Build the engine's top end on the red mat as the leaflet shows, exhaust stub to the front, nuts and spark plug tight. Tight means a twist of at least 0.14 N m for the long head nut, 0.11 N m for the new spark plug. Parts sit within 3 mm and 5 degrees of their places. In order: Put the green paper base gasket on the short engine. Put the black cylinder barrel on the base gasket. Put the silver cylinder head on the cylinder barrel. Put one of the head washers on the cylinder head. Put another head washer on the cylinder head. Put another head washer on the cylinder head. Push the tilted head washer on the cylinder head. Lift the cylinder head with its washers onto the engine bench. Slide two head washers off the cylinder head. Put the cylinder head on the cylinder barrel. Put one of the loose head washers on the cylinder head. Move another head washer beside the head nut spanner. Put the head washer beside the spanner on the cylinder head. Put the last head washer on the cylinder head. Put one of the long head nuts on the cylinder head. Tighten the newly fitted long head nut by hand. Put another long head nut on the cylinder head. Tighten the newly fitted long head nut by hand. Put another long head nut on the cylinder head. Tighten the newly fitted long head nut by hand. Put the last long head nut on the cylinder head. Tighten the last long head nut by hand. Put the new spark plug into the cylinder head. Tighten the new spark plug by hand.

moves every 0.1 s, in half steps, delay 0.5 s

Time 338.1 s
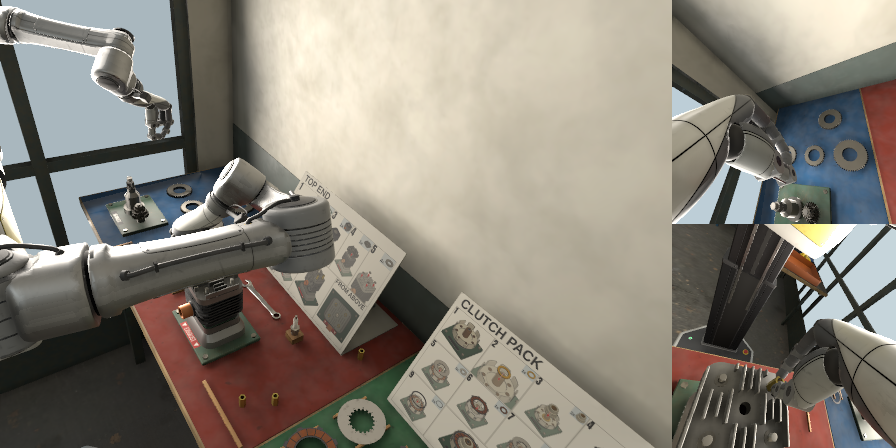C535 R440677452500600499402500478000t517539634i519561635m507549568r488547560e499603388 L398646542500600500460500408000t519455622i520442623m507453574r489455565e301578520

R500498496500522500500t506540478
R500498496500518500500t507540478
Rt507541478i507461477
Rt507541478
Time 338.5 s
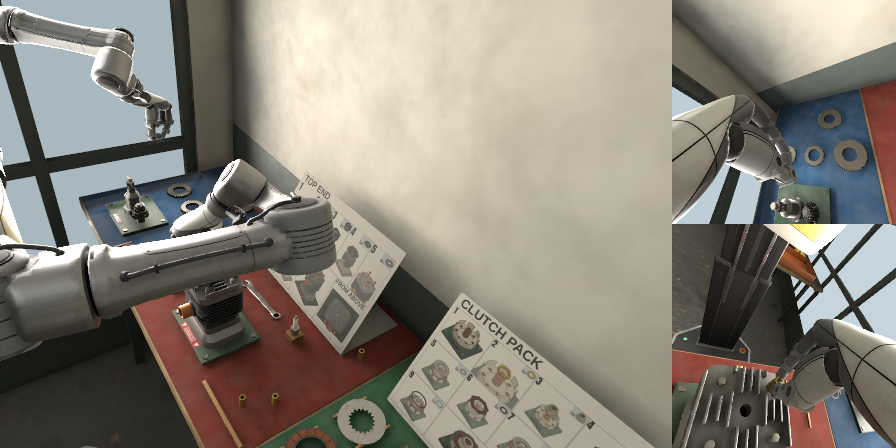C535 R440677452500600499402500482000t517538634i519561635m507549568r488547560e500603388 L398646542500600500460500408000t519456621i520443623m507453574r489455565e301578520

Rt507541478
Rt505532486i505469484
Rt502511496i501489496
Rt500499500i500501500
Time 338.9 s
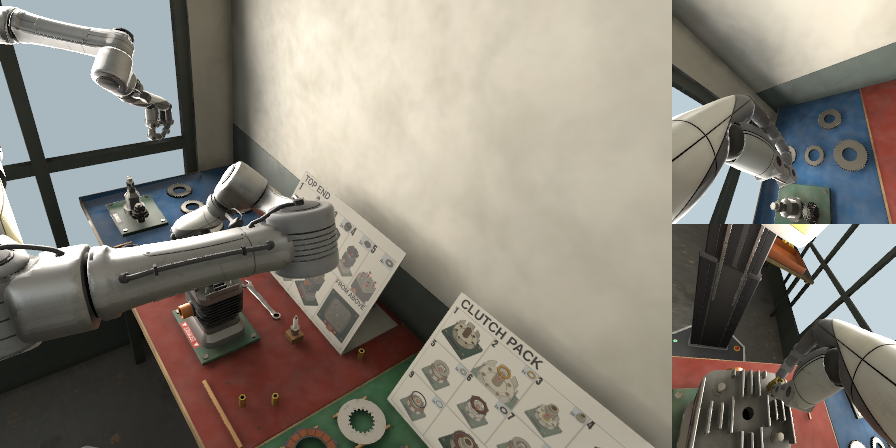C535 R440677452500600499400500491001t517538634i519561635m507549568r488547560e501603385 L398646542500600500460500408000t519456622i520442623m507453574r489455565e301578520

hold
Ri500501500
R499498497t500500499
Rt500498499i500502499
Rt499495499i499507499m500499503r500499503
Rt499494500i498509499m500499504r501497506
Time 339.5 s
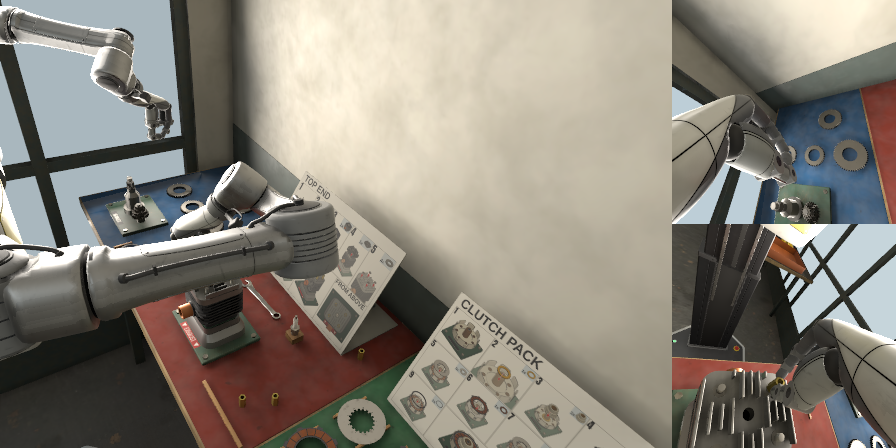C535 R440677452500600499400500492004t516535634i519563636m507549568r488547560e501603385 L397646542500600500460500408000t519456622i520442623m507453574r489455565e301578520

R499498497t499496501i498506501m500499508r501497507
Rt500499501m500500504r500498507
Ri499499500
R500496496m500500502r500500503
R501484494501496498500
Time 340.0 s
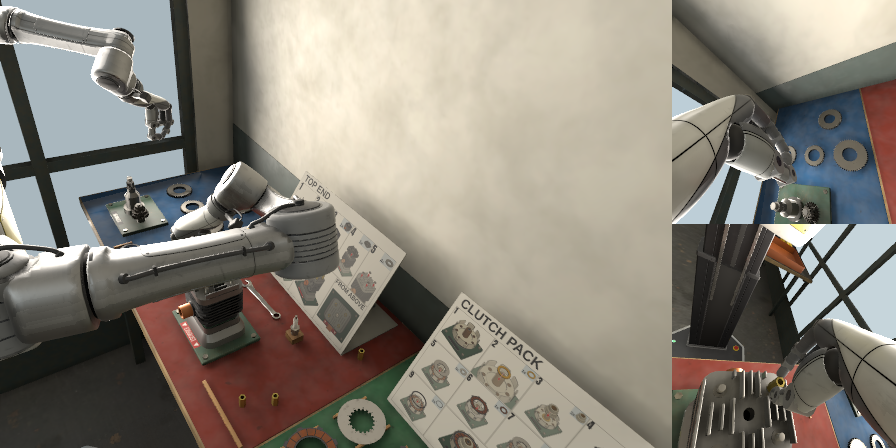C535 R440677452500600499400500492009t516532633i518567635m507548569r489546562e501603385 L398646542500600500460500408000t519456622i520442623m507453574r489455565e301578520

R506472488501490498500
R519470467500466500500m500500502r500500501 Lt501498499
R534474443500442500500m500500502
R545484431500430500500m500500502
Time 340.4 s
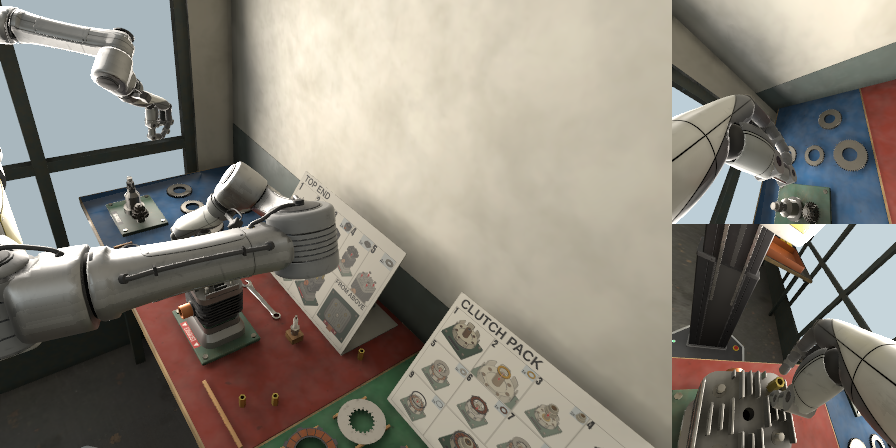C535 R440677452500600499400500492013t515530634i516571635m507548574r489543570e501603385 L398646542500600500460500408000t519456622i520442623m507453574r489455565e301578520

R549494428500426500500m500500502
R546500429497424501500m500500502e498484499
R546500429498424499500e498482499
R546508429496424498500e499484497
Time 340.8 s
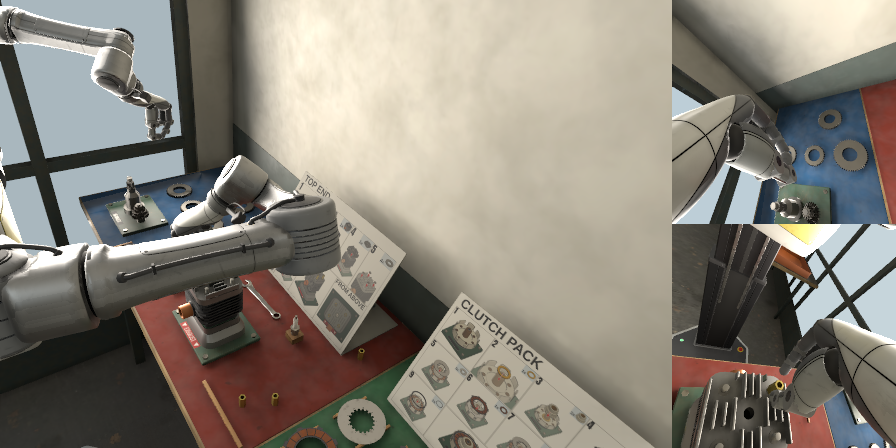C535 R442673449501600499402500481013t515530634i516571635m507547577r489543571e501600384 L397646542500600500460500408000t519456622i520442623m507453574r489455565e301578520

R547520427498424499500e501492494
R547544427498424499500e506508489
R549562428499424497500e505516491
R547576427499424497500
